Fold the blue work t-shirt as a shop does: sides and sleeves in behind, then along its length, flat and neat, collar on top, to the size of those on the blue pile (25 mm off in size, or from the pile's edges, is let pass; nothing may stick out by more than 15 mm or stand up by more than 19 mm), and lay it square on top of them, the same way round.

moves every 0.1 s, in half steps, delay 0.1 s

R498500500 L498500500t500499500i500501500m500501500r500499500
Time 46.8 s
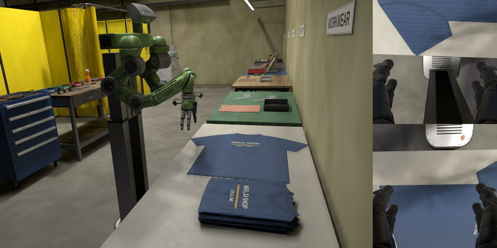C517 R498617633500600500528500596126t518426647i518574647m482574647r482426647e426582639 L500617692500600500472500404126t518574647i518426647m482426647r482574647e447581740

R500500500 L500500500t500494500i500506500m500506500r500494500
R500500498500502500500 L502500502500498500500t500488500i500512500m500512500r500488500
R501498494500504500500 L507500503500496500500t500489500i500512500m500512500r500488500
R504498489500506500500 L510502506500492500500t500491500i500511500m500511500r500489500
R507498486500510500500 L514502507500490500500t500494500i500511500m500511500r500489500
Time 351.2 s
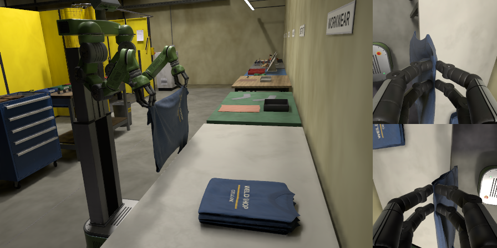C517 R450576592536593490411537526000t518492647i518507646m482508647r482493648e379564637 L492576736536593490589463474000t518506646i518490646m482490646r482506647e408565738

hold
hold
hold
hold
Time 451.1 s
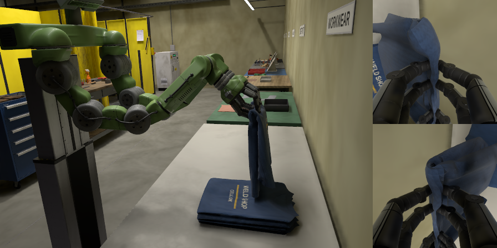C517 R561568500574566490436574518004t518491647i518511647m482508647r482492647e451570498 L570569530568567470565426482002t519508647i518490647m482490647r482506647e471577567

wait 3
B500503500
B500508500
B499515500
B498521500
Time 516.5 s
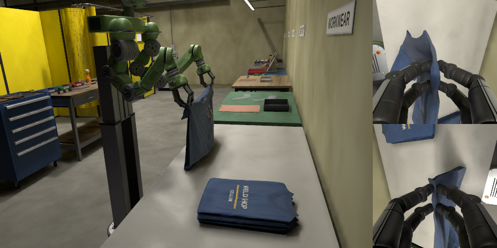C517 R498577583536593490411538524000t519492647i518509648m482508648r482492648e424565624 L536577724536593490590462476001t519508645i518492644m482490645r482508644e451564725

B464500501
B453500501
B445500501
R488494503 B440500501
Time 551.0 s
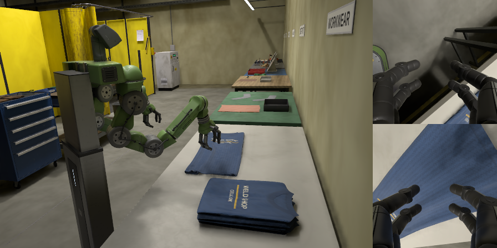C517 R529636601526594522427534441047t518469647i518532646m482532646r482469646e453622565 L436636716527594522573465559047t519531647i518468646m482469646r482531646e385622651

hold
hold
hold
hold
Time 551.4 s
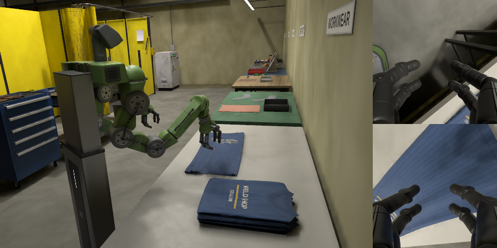C517 R529637603526594522428534439047t518469647i518532646m482532646r482469646e455622564 L434636715527594522572465560047t519531647i518468646m482469646r482531646e384622648

hold
hold
hold
hold
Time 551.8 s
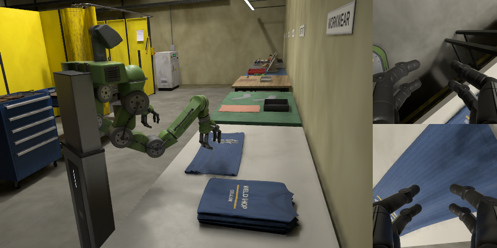C517 R529636603526594522428534439047t518469647i518532646m482532646r482469646e455622564 L434636715527594522572465560047t519531647i518468646m482469646r482531646e384622648

hold
Rt500498500i500501500m500501500r500498500 L502500498t500502500i500498500m500498500r500502500
R500498502500498500500 L505498497500498500500
R505498505498496500500 L511498495498498500500
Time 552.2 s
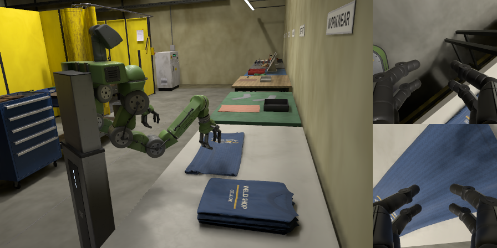C517 R529636603526594522428534439048t518468647i518532646m482532646r482468646e455622564 L434636715527594522572465561048t519532647i518468646m482468646r482532646e384622648

R508500508496496501500 L517498494498496500500
R509500512496496501500 L525498492498494500500
R512500516496494501500 L530500489496494501500
R514500517494492501500 L538500486496492501500
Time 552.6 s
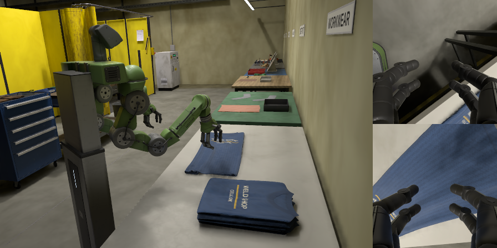C517 R531637605525595521430532436049t518467647i518532646m482532646r482467646e457620565 L439636714525594522570467564050t519533647i518467646m482467646r482533646e386622649

R517500521494490501500 L543498482496490501500
R518500525494490501500 L549498479494490501500
R520500526494488501500 L553498478494490501500
R522500526493488504500 L556500477494490501500
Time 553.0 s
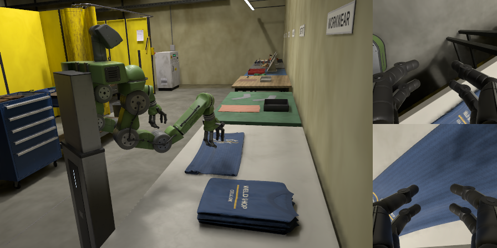C517 R535637610522596518434528430049t518467647i518532646m482532646r482467646e462618569 L449636710522595520566470569050t519533647i518467646m482467646r482533646e391620651

R522500528493486504500 L560500475492488502500
R521502532492486502500 L565500469492486502500
R521502532492486502500 L566500467492486502500
R522502534493486504500 L568500465492486502500
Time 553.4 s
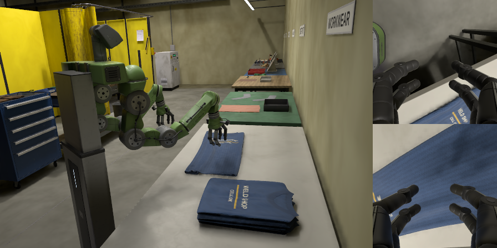C517 R540638616517598514441521422049t518467647i518532646m482532646r482467646e469614574 L462637704519597517559475577050t519533647i518467646m482467646r482533646e399618653

R522502534493486504500 L571500462492486500500
R521502532495484503500 L571502462492486500500
R519504533495484503500 L571502462492486502500
R517504533495484505500 L571500458490484502500
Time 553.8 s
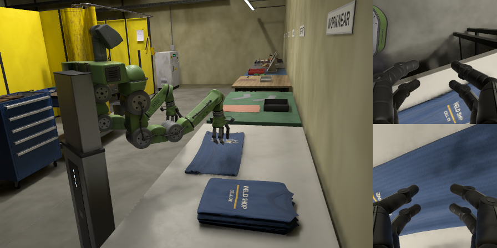C517 R545639624513599510450515415049t518467647i518532646m482532646r482467646e476609580 L477638697516598512551481584050t519533647i518467646m482467646r482533646e409616654

R515502531495484505500 L572500454490484502500
R515502530495484507500 L569502450490484502500
R514502528496482509500 L566504447490484500500
R512502526496482509500 L562504445490484500500
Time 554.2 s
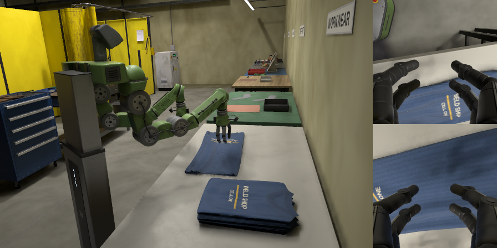C517 R548640630506600507460509409049t518467647i518532646m482532646r482467646e482604586 L493638687511599507541489591050t519533647i518467646m482467646r482533646e421612654

R512504526496484511500 L559504444490484500500
R512504526498486511500 L557506442492484502500
R511504524498488509500 L555508443492486502500
R509506523497490507500 L552506446492488500500
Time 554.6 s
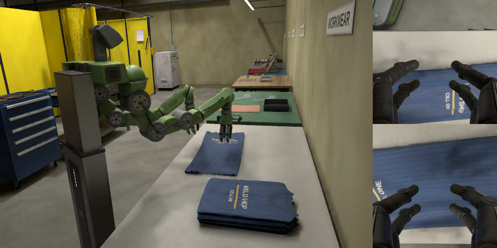C517 R551641636497600504470503405049t518467647i518532646m482532646r482467646e490598591 L506640675509600502530495595050t519533647i518467646m482467646r482533646e432610652

R507506523497490507500 L548506448494490499500
R507506523499492504500 L543508454496494499500
R507506523500494502500 L540510457498496498500
R507508521500498502500 L537508463498496498500
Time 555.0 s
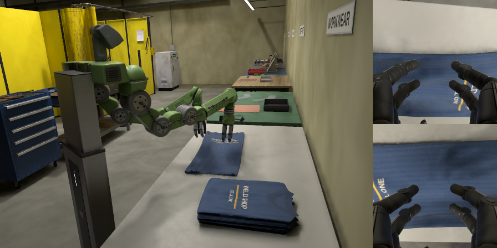C517 R554643641492600502476500403049t518467647i518532646m482532646r482467646e495593596 L516642664508600499524499597050t519533647i518467646m482467646r482533646e440607648

R504506520 L533508466
R504510518 L528512471
R503514516 L523518476
R503516514 L518518482
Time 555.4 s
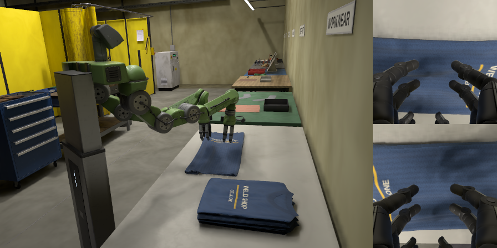C517 R555646645491600502477500403049t518467647i518532646m482532646r482467646e498591599 L524645657508600498522500597050t519533647i518467646m482467646r482533646e445605645

R503514512 L513516485
R500510508 L506512490
R497504505 L503506495
R496500501
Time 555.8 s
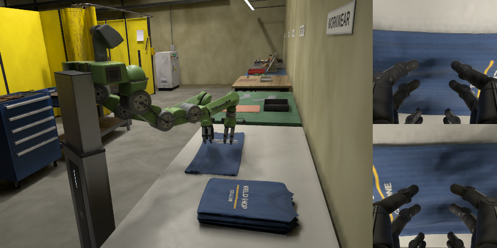C517 R556649647491600502477500403049t518467647i518532646m482532646r482467646e499592601 L527649654508600498522500597050t519533647i518467646m482467646r482533646e447604644

hold
R496500499500498500500
hold
R498498498
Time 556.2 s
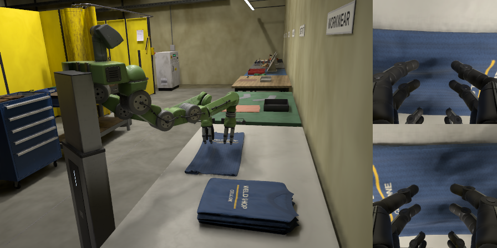C517 R556649648491600502477500403049t518467647i518532646m482532646r482467646e499592601 L527649654508600498523500597050t519533647i518467646m482467646r482533646e447604644

hold
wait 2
R494496499
L494498501
R494498499
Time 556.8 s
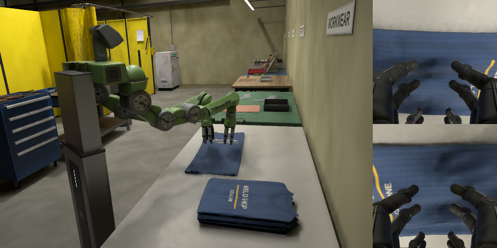C517 R557649647491600502478500403049t518467647i518532646m482532646r482467646e499592601 L527649654508600498523500597050t519533647i518467646m482467646r482533646e447604644

hold
L496498501
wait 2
R496500499 L496500499
R498504498 L496504499
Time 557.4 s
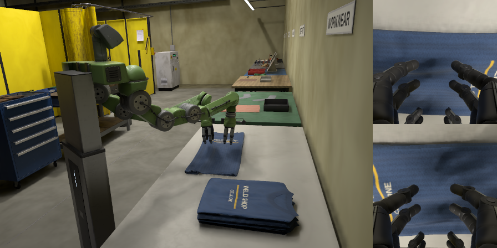C517 R556649647491600502478500403049t518467647i518532646m482532646r482467646e499592601 L527649654508600498523500597050t519533647i518467646m482467646r482533646e447604644

R497510497500500498500 L495510497
R497512497 L497514497500500502500
R497516497 L497518497
R499518496500502498500 L498520498
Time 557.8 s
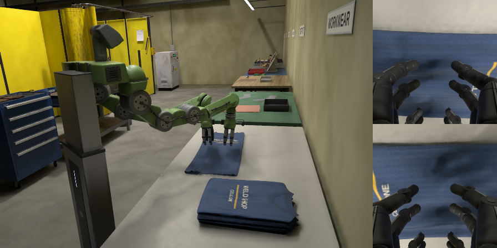C517 R556651647492600502478500403049t518467647i518532646m482532646r482467646e498593601 L527651654508600498522500597050t519533647i518467646m482467646r482533646e447605644

R498520498 L496522499
R496522499 L496520499
R496522499 L496520499
R496520499 L496520499
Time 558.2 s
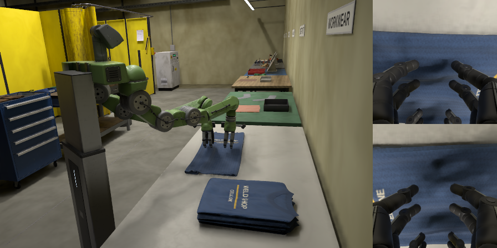C517 R557656647492600502477500403049t518467647i518532646m482532646r482467646e498596600 L527656654507600498523500597050t519533647i518467646m482467646r482533646e447606643

R498516498 L496518501
R498510498 L496512501
R498506498 L496508501
R496504499
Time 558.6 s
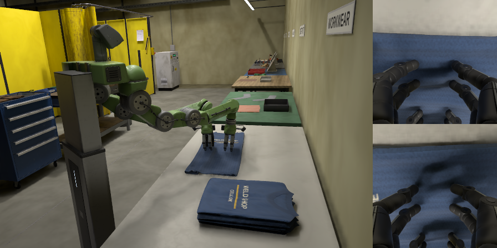C517 R557660647492600502477500403049t518467647i518532646m482532646r482467646e498597600 L527660654507600498523500597050t519533647i518467646m482467646r482533646e446607643

hold
hold
hold
L498500498
R496502499 L498504498
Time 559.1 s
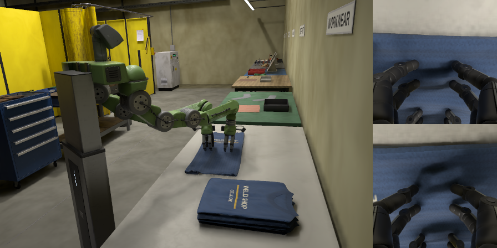C517 R557661647493600502477500403049t518467647i518532646m482532646r482467646e498598600 L527660654508600498523500597050t519533647i518467646m482467646r482533646e446608643

L496506499
R496502499 L496504501
R496502501 L498502500
Lm500500501
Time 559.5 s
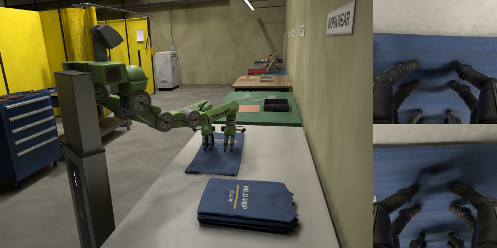C517 R557661647493600502477500403050t518467647i518532646m482532646r482467646e498598600 L527661654508600498523500597050t519533647i518467646m482467646r482533646e446608643

R496502499 L496504499
R496504499 Li500500501
L498504500
Ri500501501 L498506500
R496504499
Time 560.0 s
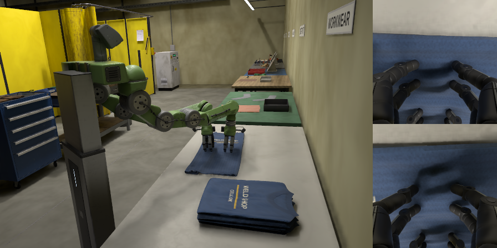C517 R557662647493600502477500403049t519467646i518532646m482532646r482467646e498598600 L527662653508600498523500597050t519533647i518467646m482467647r482533646e446607643

hold
Ri500501501
Lm500499499
hold
Rt500505500i500495500m500496500r500505500 Lt500495500i500505500m500506500r500495500
Lm500505500
R496506499i500495500m500496500 L496508501t500495500
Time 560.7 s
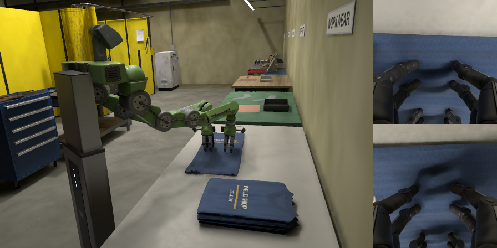C517 R557662647493600502477500403047t519469647i518531647m482531646r482469646e498598600 L527662653507600498523500597047t519531647i518468647m482469647r482531646e447607643

Rt500505500i500495500m500496500r500505500 Lt500495500i500505500m500505500r500495500
Rt500505500i500495500m500496500 Lt500495500i500505500m500505500r500495500
Rt500505500i500495500m500496500r500504500 Lt500495500m500505500r500495500
Rt500505500i500495500m500496500r500504500 Lt500495500i500505500m500505500r500495500
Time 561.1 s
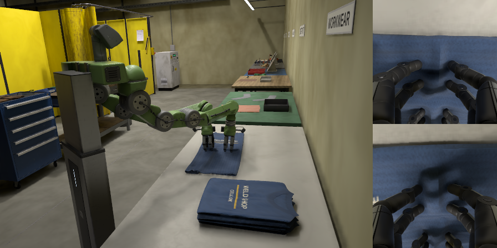C517 R557662647493600502477500403037t519474647i518527646m482526646r482474646e498598600 L527662654508600498523500597038t519526647i518472646m482475647r482526647e447607643

Rt500505500i500495500m500496500r500504500 Lt500495500m500505500r500495500
Rt500505500i500495500m500496500r500504500 Lt500495500i500504500m500505500r500495500
Rt500505500i500495500m500496500r500504500 L496508499t500495500i500504500m500505500r500495500
Rt500505500m500496500r500504500 Lt500495500i500504500m500505500r500495500
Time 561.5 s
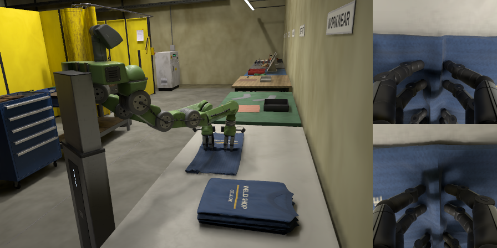C517 R557662647493600502477500403028t519479647i518523646m482522646r482478646e498598600 L527662654508600498523500597029t519521647i518476646m482480647r482521647e447607643

Rt500505500i500496500m500496500r500504500 Lt500495500i500504501m500505500r500495500
Rt500505500i500496500m500496500r500504500 Lt500495500i500504501m500505500r500495500
Rt500505500i500496500m500496500r500504500 L496510501t500495500i500504501m500506500r500495500
Rt500505500i500496500m500496500r500504500 L496510501t500495500i500505500m500506500r500495500
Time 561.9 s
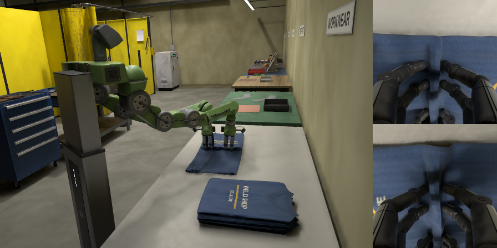C517 R557662647493600502477500403019t519484647i518519646m482518646r482483646e498598600 L527662653508600498523500597020t519516647i518479647m482484647r482515647e447607643

R496508499t500505500i500496500m500496500r500504500 Lt500495500i500505500m500506500r500495500
Rt500505500i500495500m500496500r500504500 Lt500495500i500505500m500507499r500494500
Rt500506500m500495500r500504500 L494508501t500495500i500505500m500507499r500494500
R497506497t500506500i500495500m500495500r500505500 Lt500499500i500505500m500508499r500493499
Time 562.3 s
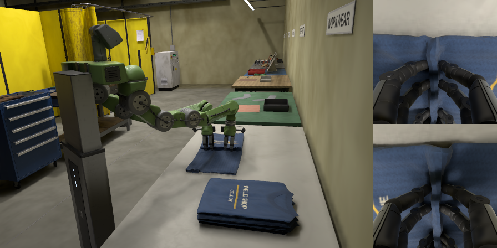C517 R557662647493600502477500403013t519488647i518517647m482514647r482487646e498598600 L527662654508600498523500597013t519512647i518482647m482489648r482512648e447607643

Rt500500499i500495500m500495500r500505500 L496510499i500506500r500492499
Ri500494500m500494500r500505500 Lm500503498r500496498
Ri500493499m500493499r500506499 Li500507499
Ri500496499m500493499r500507499 Lt500493498i500508497m500512495r500487495
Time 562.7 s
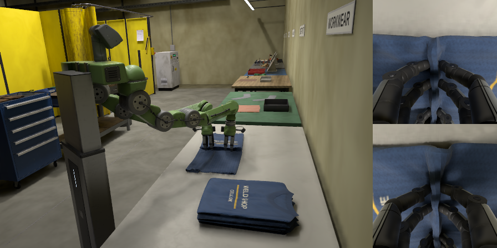C517 R557662647493600502477500403010t518488647i518514647m482511648r482489648e498598600 L527661653508600498523500597011t519512647i518485647m482490648r482512649e447607643

Ri500499499m500492499r500508499 Lt500484493i500521490m500525488r500474487
Rt500505498i500492497m500490496r500510496 Lt500476487i500532482m500536479r500463478
Rt500514494i500478490m500477488r500523488 Lt500477486i500532480m500538476r500461475
R496506499t500522489i500466482m500466478r500535478 Li500531481m500537476
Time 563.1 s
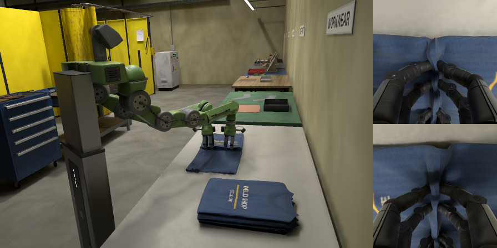C517 R557662647493600502477500403008t518489646i518513646m482510648r482490648e498598600 L528662654508600498523500597002t519508646i518490645m482492647r482510648e447607643

Rt500523487i500466479m500464475r500537475
Ri500467480m500464476
hold
L494510501
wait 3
R498506498
hold
hold
R496506499
hold
hold
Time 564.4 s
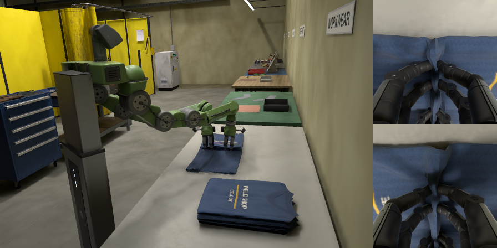C517 R557662647493600502477500403002t518491645i518510645m482509647r482491647e498598600 L527662654508600498523500597002t519508645i518490645m482492647r482510648e446607643

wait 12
R498504498 L496508499
R498498498e502490502 L496500499e500490500
R496486499e502480502 L496488501e500480500
R496470499e500468502 L496474501e500468500
R496458499e502458502 L496458499e500460500
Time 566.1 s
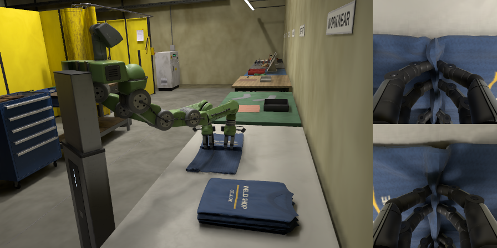C517 R557661647492600502477500403002t518491645i518509645m482509647r482491647e498597600 L527661654507600498523500597002t519508645i518490645m482492647r482510648e446606643

R496446499e502450502 L494446499e502452502
R495442497e502448502 L494442499e502448502
R496444499e502448502 L496446501e504446501
R496452499e505450503 L498452500e504448501
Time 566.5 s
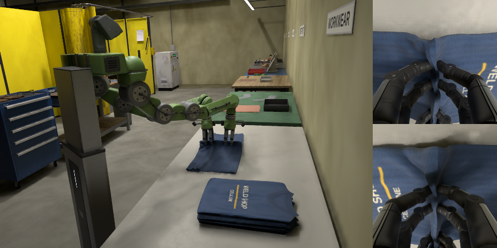C517 R557651647493600502477500403002t518491645i518509645m482509647r482491647e498588600 L527651654508600498522500597002t519508645i518490645m482492647r482510648e446597643

R496456499e503452503 L498456500e504452501
R498456498e502454502 L496454501e502454502
R496456499e503456503 L496456499e502454502
R496454499e503454503 L496456499e502452502
